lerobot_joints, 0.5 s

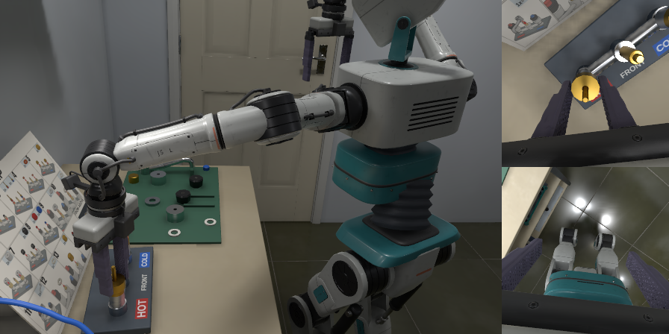R joints 132 6 -86 90 -47 97 -92, 302 40 361, 0 0 -100, 0 -100 0, 128. L joints 65 127 -96 64 116 -74 -28, -11 776 96, 0 0 -100, 64 -77 0, 40. Torso joints 333. Base. Camera -692 910 685, 76 -48 -45, -51 -86 6
{"right_j1.pos": 132.5, "right_j2.pos": 6.3, "right_j3.pos": -85.7, "right_j4.pos": 89.9, "right_j5.pos": -47.4, "right_j6.pos": 97.4, "right_j7.pos": -91.8, "right_grip.pos": 100, "left_j1.pos": 65.3, "left_j2.pos": 127.1, "left_j3.pos": -95.8, "left_j4.pos": 63.9, "left_j5.pos": 115.6, "left_j6.pos": -74.4, "left_j7.pos": -27.9, "left_grip.pos": 32, "t1.pos": 332.8, "forward.pos": 0.0, "left.pos": 0.0, "turn_left.pos": 0.0}

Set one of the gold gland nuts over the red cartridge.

{"right_j1.pos": 132.5, "right_j2.pos": 6.1, "right_j3.pos": -85.7, "right_j4.pos": 89.7, "right_j5.pos": -47.4, "right_j6.pos": 97.4, "right_j7.pos": -91.8, "right_grip.pos": 100, "left_j1.pos": 71.2, "left_j2.pos": 126.9, "left_j3.pos": -95.9, "left_j4.pos": 63.5, "left_j5.pos": 110.0, "left_j6.pos": -76.8, "left_j7.pos": -71.6, "left_grip.pos": 24, "t1.pos": 332.7, "forward.pos": 0.0, "left.pos": 0.0, "turn_left.pos": 0.0}
